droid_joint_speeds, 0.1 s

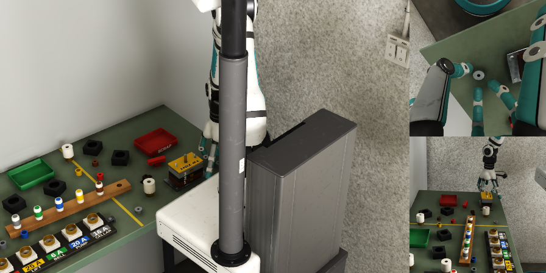R joints 36 28 127 0 25 -46, 390 -240 32, 0 0 -100, 99 16 0, 38, tips 0 -27 147, 111 -36 131, 16 22 146, -15 22 146, -113 -36 129. Torso joints 724. Base. Camera -748 928 1250, 59 -57 -57, -70 -71 -1

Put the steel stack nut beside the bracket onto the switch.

[-0.01, 0.07, -0.01, 0.00, -0.05, 0.01, 0.76, 0.000, 0.000, 0.000, 0.000, 0.000, 0.000, 0.000, 0.000, 0.000, 0.000, 0.000, 0.000, 0.000, 0.000, 0.000, 0.000, 0.000, 0.000, 0.00]
